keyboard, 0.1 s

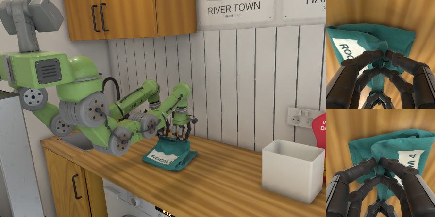R 51 543 1379, -5 99 16, -63 9 -77, 0, tips 18 -13 146, 18 4 148, -18 4 147, -18 -5 147. L -43 543 1458, 16 99 -3, 62 -7 78, 0, tips 18 14 145, 18 -2 145, -18 -7 147, -18 7 147. Base. Camera 1567, -2 27 96, 100 8 0

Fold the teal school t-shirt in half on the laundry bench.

R> d3 w5 i1 l1 x1 L> d3 w5 i1 l1
